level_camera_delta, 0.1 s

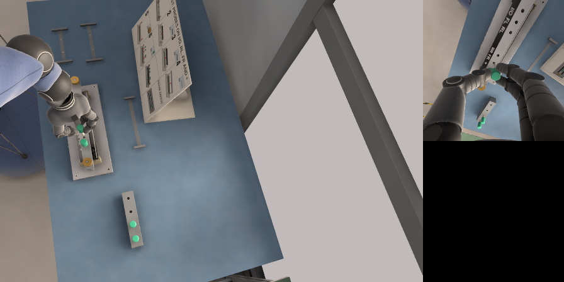R -254 981 387, 0 100 0, 77 0 63, 7, tips 0 -14 176, 15 14 177, -15 15 178. Base. Camera 2002, 15 93 35, 99 -16 0

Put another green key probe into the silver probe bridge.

R498512500500500500493t500509496i500493498m500491497 B500500500
